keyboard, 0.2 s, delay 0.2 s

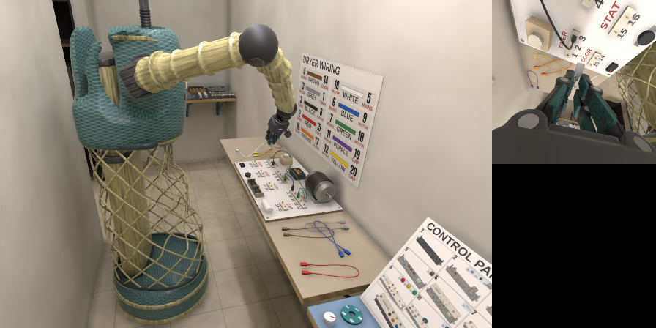R 143 567 1426, -20 84 51, -93 0 -37, 11. Base. Camera 1589, 2 45 90, 100 -3 0

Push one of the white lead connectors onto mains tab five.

> d14 f32 s23 i4 e2 j1 x3
